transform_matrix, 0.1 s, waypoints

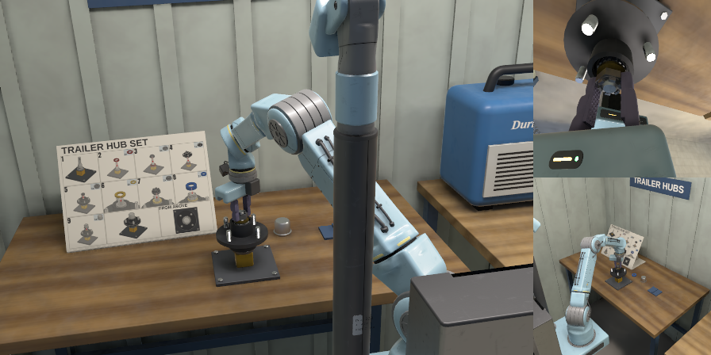R 592 258 155, 0 0 -100, 60 -80 0, 27. Base. Camera -688 385 791, 91 -13 -39, -16 -99 -4
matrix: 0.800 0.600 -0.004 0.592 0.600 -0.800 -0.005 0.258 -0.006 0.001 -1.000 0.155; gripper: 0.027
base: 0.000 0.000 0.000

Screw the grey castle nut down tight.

matrix: 0.797 0.603 0.002 0.593 0.603 -0.797 -0.005 0.258 -0.001 0.005 -1.000 0.156; gripper: 0.039
